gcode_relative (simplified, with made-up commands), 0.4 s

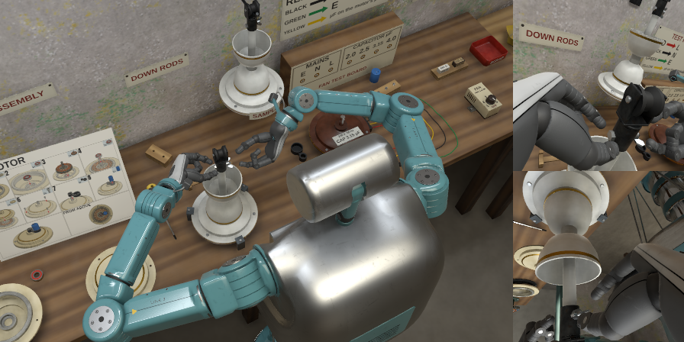R 405 63 1152, 5 100 2, -56 5 -83, 12, tips 15 28 125, 15 65 125, 6 43 74. L 411 153 1157, -7 -86 -51, -100 8 0, 11, tips 15 -28 124, 15 -65 125, 7 -43 74. Base. Camera -373 444 2452, 47 -26 -84, -46 -89 1

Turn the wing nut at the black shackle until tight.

T1 G91 G1 X0.0 Y0.0 Z0.0 A0.0 B0.0 C0.0 S11.6
T2 G91 G1 X1.7 Y2.8 Z-0.3 A0.4 B1.2 C-2.8 S10.7
